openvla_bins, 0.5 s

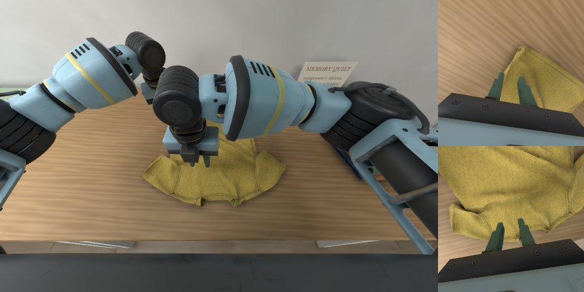R -52 44 398, 4 57 82, 100 4 -8, 30. L -175 -128 541, 2 50 87, 93 -32 16, 30. Base. Head 0 52. Camera 1226, 0 -62 -79

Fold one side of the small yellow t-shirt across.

81 164 110 117 132 128 70 131 136 125 120 123 118 69 128 128 128 128 128
